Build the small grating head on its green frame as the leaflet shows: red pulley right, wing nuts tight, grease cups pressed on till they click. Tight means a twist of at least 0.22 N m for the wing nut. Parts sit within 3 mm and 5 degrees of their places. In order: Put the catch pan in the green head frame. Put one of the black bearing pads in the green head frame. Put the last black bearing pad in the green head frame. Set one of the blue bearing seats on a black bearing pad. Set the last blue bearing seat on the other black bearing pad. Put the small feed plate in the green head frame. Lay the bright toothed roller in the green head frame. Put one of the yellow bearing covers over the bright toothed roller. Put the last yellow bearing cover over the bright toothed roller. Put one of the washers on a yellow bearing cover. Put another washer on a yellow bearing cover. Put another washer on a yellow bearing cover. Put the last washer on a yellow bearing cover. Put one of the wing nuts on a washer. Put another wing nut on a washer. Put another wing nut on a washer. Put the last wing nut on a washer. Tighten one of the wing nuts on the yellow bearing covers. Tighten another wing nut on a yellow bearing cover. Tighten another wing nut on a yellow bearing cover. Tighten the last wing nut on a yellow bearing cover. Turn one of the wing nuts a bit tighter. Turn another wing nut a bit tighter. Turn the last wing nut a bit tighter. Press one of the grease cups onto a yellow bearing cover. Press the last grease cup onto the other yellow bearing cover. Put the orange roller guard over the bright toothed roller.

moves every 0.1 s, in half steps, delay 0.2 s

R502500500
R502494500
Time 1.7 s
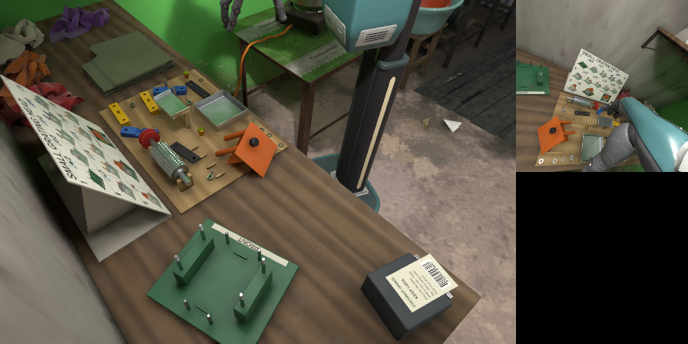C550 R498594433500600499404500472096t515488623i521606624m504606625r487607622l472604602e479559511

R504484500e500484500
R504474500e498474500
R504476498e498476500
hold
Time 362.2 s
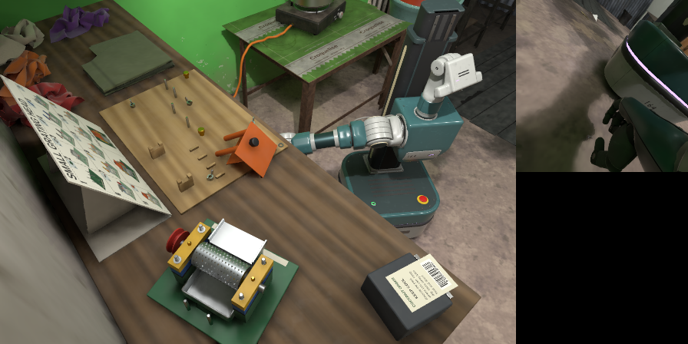C550 R554874538500600500600500505015t517526606i517568608m506543574r490540566l479539560e524755495

hold
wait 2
R504520498
R510538498
R510540498
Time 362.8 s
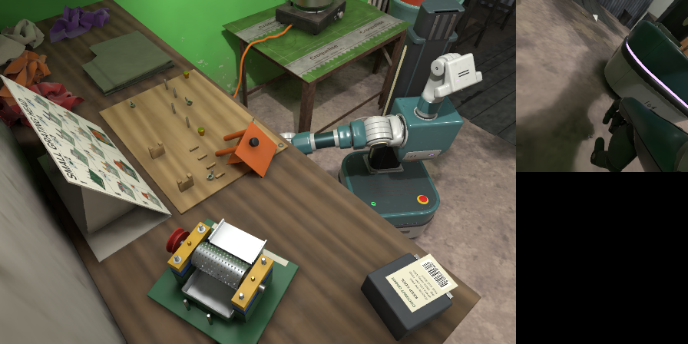C550 R554874538500600500600500505015t517526606i517568608m506543574r490540566l479539560e524755495

R508532498e508524518
R504518498e504512516
hold
hold
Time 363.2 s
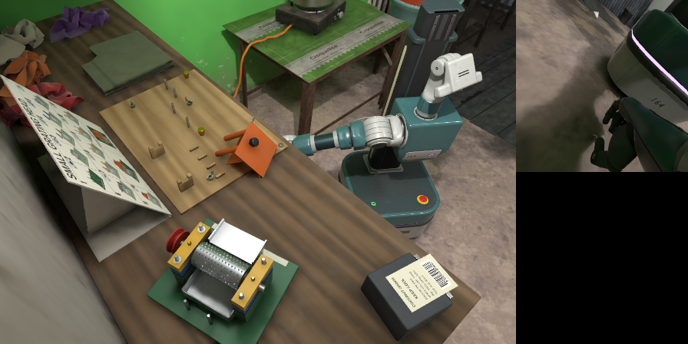C550 R556882538500600500600500505015t517526606i517568608m506543574r490540566l479539560e526761498

hold
hold
R502504500
R502508500
R500510500
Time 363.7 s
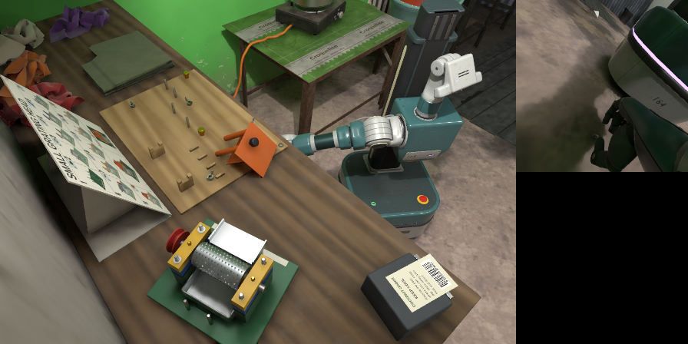C550 R556883538500600500600500505015t517526606i517568608m506543574r490540566l479539560e526761498

R498510500
R500512500
R502512500
R502510500
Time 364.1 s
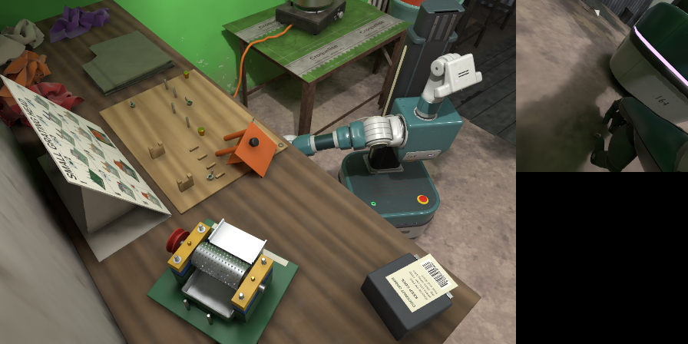C550 R556885538500600500600500505015t517526606i517568608m506543574r490540566l479539560e527763499

R500510500
R500508500
R500504500
R502502500
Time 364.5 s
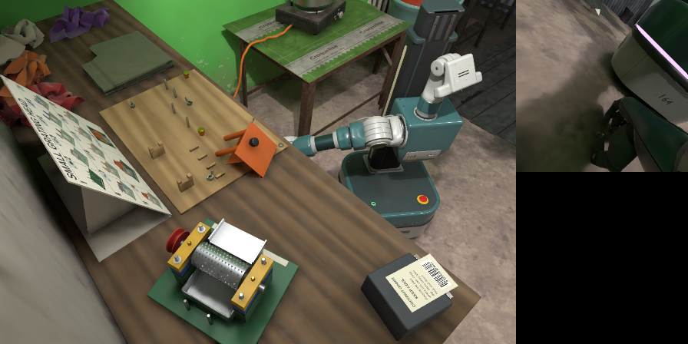C550 R556888538500600500600500505015t517526606i517568608m506543574r490540566l479539560e528765500

R506500500
R510500500
R510498502
R512498502
